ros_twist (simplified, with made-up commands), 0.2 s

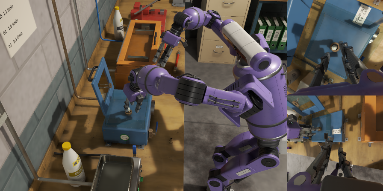R 535 -49 319, 30 46 -84, 3 -88 -47, 24. L 605 230 189, 24 -7 -97, -60 -79 -9, 38. Camera 166 1157 1193, 27 -69 -67, -93 -36 -1

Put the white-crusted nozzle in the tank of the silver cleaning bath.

right_twist: {linear: {x: 0.000, y: -0.001, z: 0.000}, angular: {x: 0.00, y: 0.00, z: 0.00}}
right_gripper: {position: 0.024}
left_twist: {linear: {x: 0.022, y: -0.010, z: -0.076}, angular: {x: 0.07, y: 0.24, z: 0.00}}
left_gripper: {position: 0.038}
